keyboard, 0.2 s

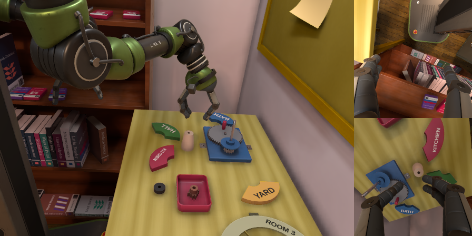R 89 403 703, 0 100 0, -95 0 32, 39, tips 0 -29 145, 12 27 146, -12 28 146. L -312 426 809, 9 100 3, -95 10 -28, 126, tips 0 75 145, 12 -74 147, -12 -74 147. Camera 1339, 4 51 86, 100 -7 0

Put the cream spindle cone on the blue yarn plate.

R> a3 f23
